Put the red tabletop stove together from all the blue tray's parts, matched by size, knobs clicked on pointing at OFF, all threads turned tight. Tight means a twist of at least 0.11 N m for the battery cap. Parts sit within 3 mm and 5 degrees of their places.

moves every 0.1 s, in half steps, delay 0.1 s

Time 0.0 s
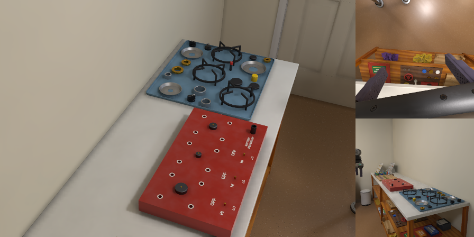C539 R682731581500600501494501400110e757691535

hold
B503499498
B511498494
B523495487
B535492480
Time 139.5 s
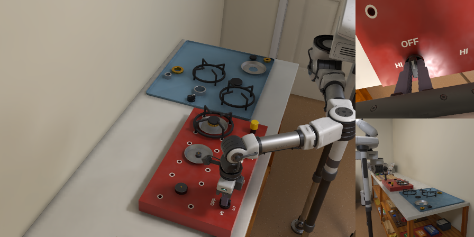C539 R542775483500600500536500593012e628709509

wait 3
R500500500
R500498500
hold
hold
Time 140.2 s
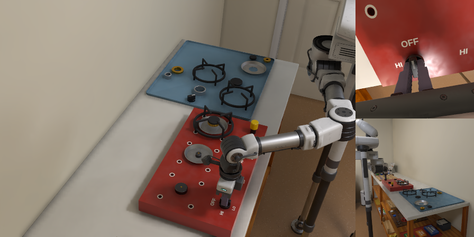C539 R542775483500600500536500593012e628709509

R498496500
hold
hold
R500500500
hold
hold
hold
R500500500500500500510
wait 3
R500492500
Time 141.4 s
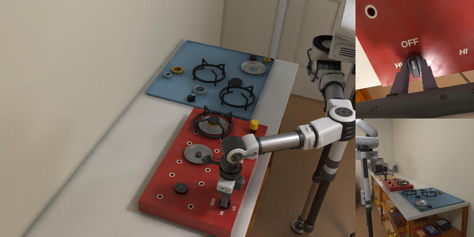C539 R542775483500600500536500593022e628709509

R500472502
R498452509
R497442523502498500500
R495444546503498497488
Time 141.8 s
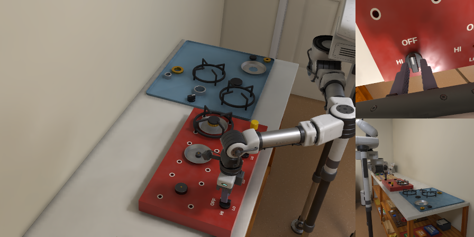C539 R541767485500600500536500593022e628705509

R493452574503496497500
R488462597503496497500
R489474611506496499500
R489484618508496498500
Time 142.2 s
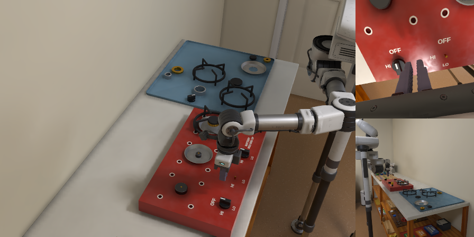C539 R539759502501600502533497594010e628700510

R489492620508496498500
R489496620505496497500
R491498619505496497500
R493500619508496498500
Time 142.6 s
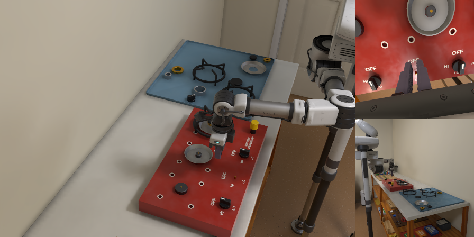C539 R537757526503600506531493595010e624698511

R497502620508496498500
R499504619508496498500
R502504621508494498500
R503504618508494498500
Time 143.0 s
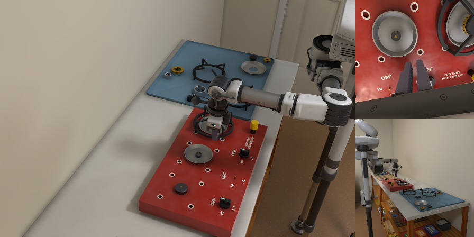C539 R536758550504599511527488595010e618698512

R508502619508494498500
R511502619508496498500
R516502620508496498500
R522502618508494498500e458508514
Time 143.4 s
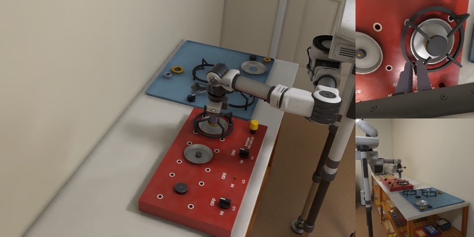C539 R538758574504599516524483596010e610697515

R526502617508494498500
R529502614510494498500
R533502613510494498500
R537502613508494498500
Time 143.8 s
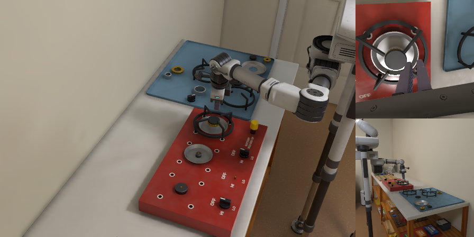C539 R543759598505597522519477596010e601698518

R543502611508496498500
R547502610508496500500
R550502609508494500500
R554502606508494498500
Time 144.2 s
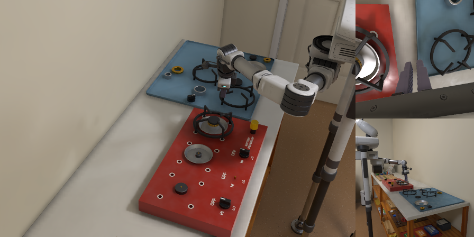C539 R552759620504596527516473595010e591696525

R557502604508494498500
R559502601508496498500
R563502600508496500500e441496555
R565502600508494498500
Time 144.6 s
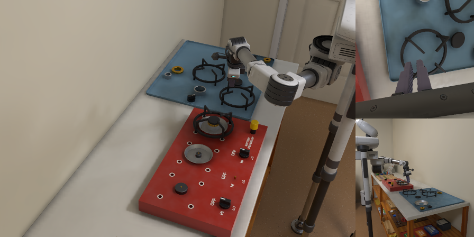C539 R563760641504595531512468594010e579694535

R567502599510494498500
R568502597508496498500
R571506594508496500500
R571508594508496500500
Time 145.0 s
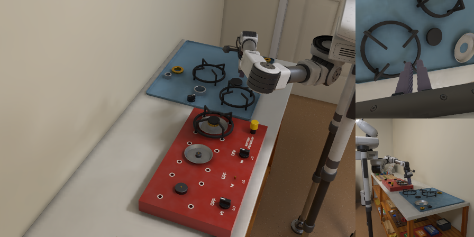C539 R577760661504593536509463593010e567691551

R571514592508494500500
R571520592506494499500
R571528590506496499500e451514624
R563536586506496499500e459528623
